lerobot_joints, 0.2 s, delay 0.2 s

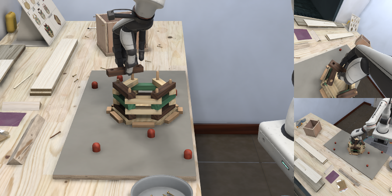R joints 6 9 95 -61 79 61, 615 -178 189, 2 0 -100, 23 -97 1, 22, tips 21 44 176, 30 87 178, 6 87 177, -18 85 173, -39 86 155. Torso joints 326. Base. Camera 829 1246 736, -18 -89 -42, -98 20 -1
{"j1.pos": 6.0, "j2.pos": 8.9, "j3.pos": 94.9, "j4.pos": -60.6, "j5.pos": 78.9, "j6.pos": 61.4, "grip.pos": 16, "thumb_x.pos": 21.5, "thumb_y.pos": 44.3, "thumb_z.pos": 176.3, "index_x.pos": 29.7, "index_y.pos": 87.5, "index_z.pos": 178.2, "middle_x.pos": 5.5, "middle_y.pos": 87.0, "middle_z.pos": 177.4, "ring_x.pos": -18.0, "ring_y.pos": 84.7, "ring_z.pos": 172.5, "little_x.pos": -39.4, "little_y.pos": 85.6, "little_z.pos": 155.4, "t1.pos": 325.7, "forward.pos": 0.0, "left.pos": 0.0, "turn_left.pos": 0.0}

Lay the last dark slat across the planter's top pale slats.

{"j1.pos": 12.5, "j2.pos": 7.0, "j3.pos": 95.7, "j4.pos": -64.3, "j5.pos": 88.3, "j6.pos": 64.6, "grip.pos": 5, "thumb_x.pos": 21.8, "thumb_y.pos": 54.5, "thumb_z.pos": 173.5, "index_x.pos": 29.7, "index_y.pos": 79.7, "index_z.pos": 175.9, "middle_x.pos": 5.6, "middle_y.pos": 85.8, "middle_z.pos": 177.0, "ring_x.pos": -17.7, "ring_y.pos": 83.5, "ring_z.pos": 172.5, "little_x.pos": -39.3, "little_y.pos": 86.4, "little_z.pos": 155.5, "t1.pos": 325.7, "forward.pos": 0.0, "left.pos": -0.1, "turn_left.pos": 0.0}
